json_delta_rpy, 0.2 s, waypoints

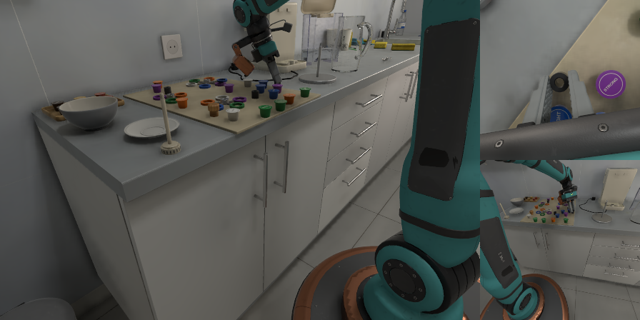R 585 -297 891, -27 -27 -92, -72 70 1, 21. Camera 109 511 1085, 55 -69 -47, -79 -61 -3

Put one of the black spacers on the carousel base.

{"arm": {"position": {"x": -9.8, "y": -39.7, "z": 39.0}, "rotation": {"roll": -0.3, "pitch": -0.3, "yaw": 6.1}, "grip": 0.17}}
